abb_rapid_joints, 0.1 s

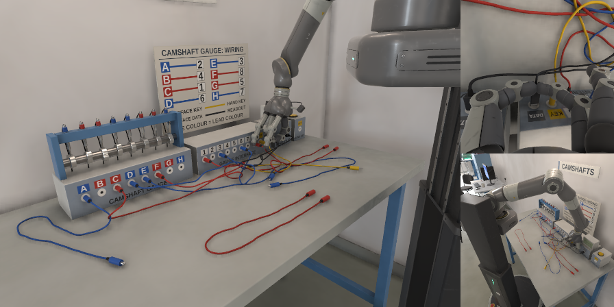R joints 77 67 22 90 -29 39 -121, 367 -455 901, 10 18 -98, 48 85 20, 0, tips 0 -13 159, 30 95 176, 0 7 161, -30 95 176. Torso joints 986. Base. Camera 230 698 1255, 25 -91 -33, -97 -25 -4
MoveAbsJ [77.1,66.8,21.8,89.5,-29.4,39.5,-121.1], vmax, fine, tool0;
g_MoveTo 0.0;
Set_thumb [0.0,-12.8,159.1];
Set_index [30.3,94.8,176.5];
Set_middle [0.0,7.3,161.0];
Set_ring [-30.3,94.9,176.5];
Set_torso [985.8];
Set_base [0.0,0.0,0.0];

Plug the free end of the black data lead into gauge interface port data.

MoveAbsJ [77.6,66.8,22.7,89.9,-28.8,37.1,-120.7], vmax, fine, tool0;
Set_thumb [0.0,-4.3,153.5];
Set_index [30.3,94.7,176.6];
Set_middle [0.0,-5.3,153.1];
Set_ring [-30.3,94.8,176.6];
Set_base [0.1,0.0,0.0];
